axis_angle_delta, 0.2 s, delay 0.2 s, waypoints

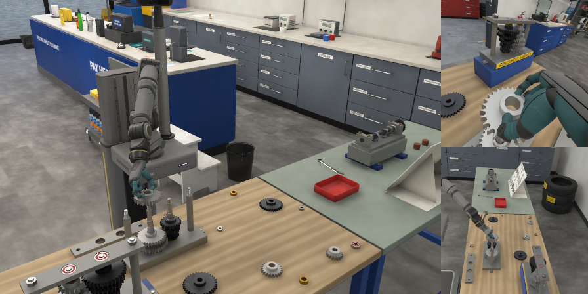R 547 -236 1042, 49 20 -85, 38 -93 0, 19, tips 14 17 91, 15 59 92, 5 38 52. Base. Camera 1614 -727 1733, -74 53 -41, 59 81 0

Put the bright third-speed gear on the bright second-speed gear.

position: 0.0 0.0 -1.0; gripper: 0.5; thumb: 0.2 1.8 -0.7; index: 0.2 -1.8 -0.9; middle: 0.0 0.0 0.0
base: 0.0 0.0 0.0
